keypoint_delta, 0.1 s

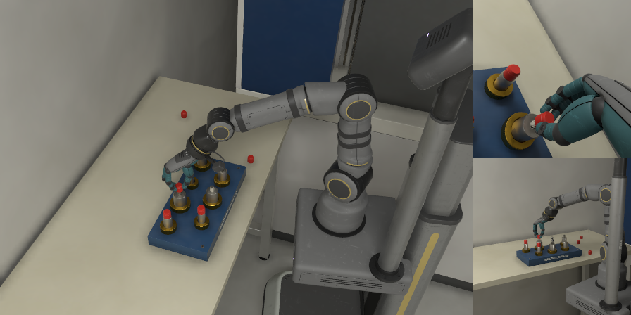R -122 1003 940, 0 100 0, -100 0 -10, 11, tips 13 28 104, 20 51 105, 5 51 105. Base. Camera 1118, 2 69 72, 100 -2 0

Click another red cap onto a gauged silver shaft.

R500506501489500498510500500t502521492i498490496m500490495
